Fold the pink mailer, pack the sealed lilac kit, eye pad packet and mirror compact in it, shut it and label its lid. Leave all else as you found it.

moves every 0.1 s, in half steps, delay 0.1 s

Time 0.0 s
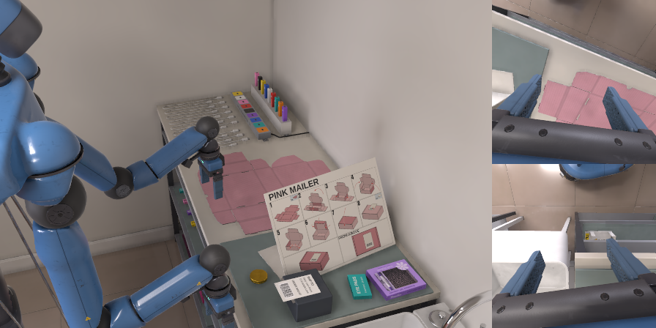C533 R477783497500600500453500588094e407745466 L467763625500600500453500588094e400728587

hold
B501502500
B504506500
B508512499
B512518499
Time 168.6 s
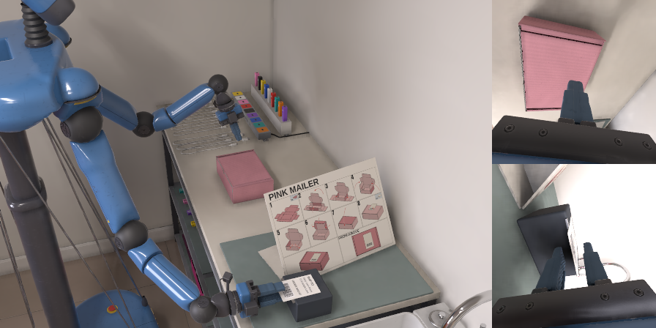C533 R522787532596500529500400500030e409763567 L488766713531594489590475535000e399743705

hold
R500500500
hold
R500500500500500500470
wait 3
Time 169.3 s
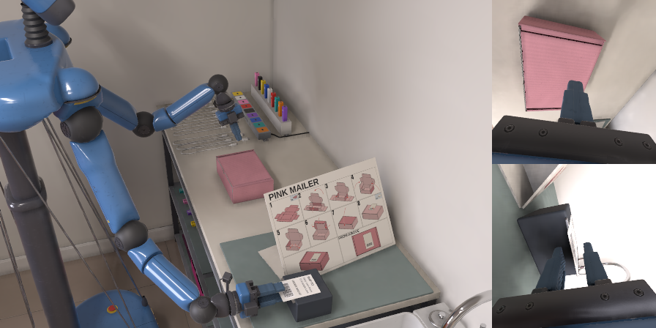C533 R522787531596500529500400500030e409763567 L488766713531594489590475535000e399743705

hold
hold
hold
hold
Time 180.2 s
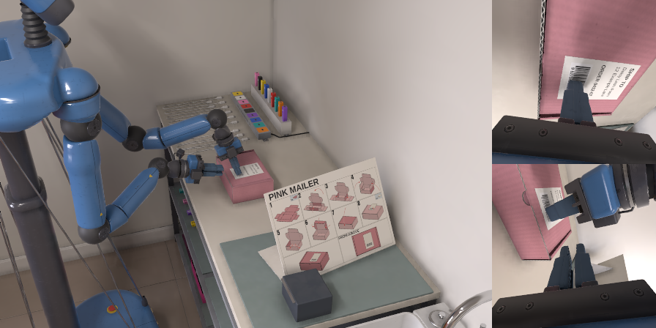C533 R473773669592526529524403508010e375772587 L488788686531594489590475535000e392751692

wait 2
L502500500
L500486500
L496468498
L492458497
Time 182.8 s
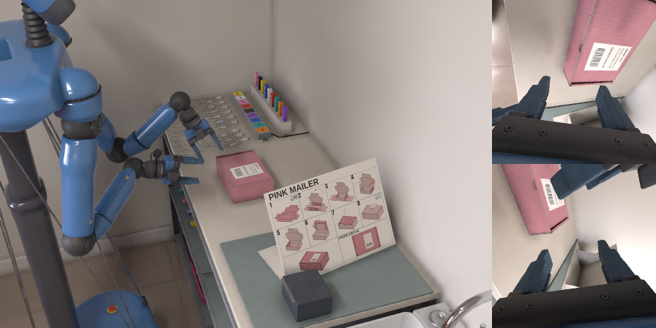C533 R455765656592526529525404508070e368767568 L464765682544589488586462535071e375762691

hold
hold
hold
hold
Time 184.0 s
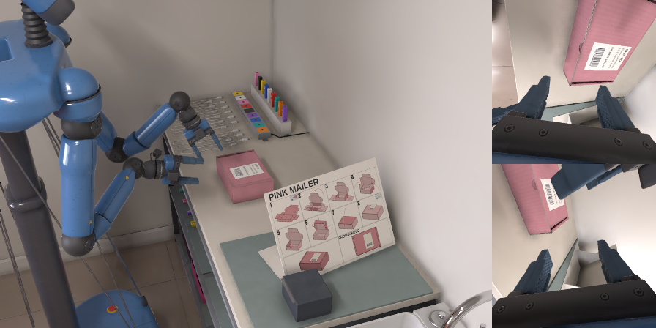C533 R455765656592526529525403508070e368767568 L464765682545589488586462535071e375762691

done
